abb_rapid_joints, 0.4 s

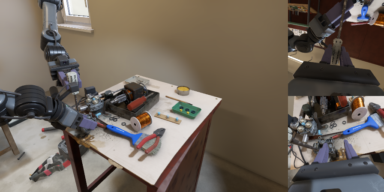R joints -11 -11 -1 79 -59 -48 146, 304 56 57, 5 72 -70, 100 -8 -2, 50. L joints -49 10 -29 111 11 15 -9, 255 58 187, 92 -31 -25, 32 95 -2, 28. Torso joints 627. Base. Camera 768 -255 440, -51 72 -47, 81 59 1
T_ROB_R: MoveAbsJ [-11.5,-10.6,-1.5,79.4,-59.1,-48.0,146.2], vmax, fine, tool0;
T_ROB_R: g_MoveTo 50.3;
T_ROB_L: MoveAbsJ [-48.8,10.1,-28.6,110.9,11.4,14.6,-9.0], vmax, fine, tool0;
T_ROB_L: g_MoveTo 27.8;
Set_torso [627.5];
Set_base [0.0,0.0,0.0];

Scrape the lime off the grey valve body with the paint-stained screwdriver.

T_ROB_R: MoveAbsJ [-12.1,-10.2,-2.2,79.5,-56.9,-47.7,144.5], vmax, fine, tool0;
T_ROB_R: g_MoveTo 50.0;
T_ROB_L: MoveAbsJ [-48.9,9.0,-29.8,110.1,12.2,14.5,-11.0], vmax, fine, tool0;
T_ROB_L: g_MoveTo 0.0;
Set_torso [626.5];
Set_base [0.0,-0.1,0.0];
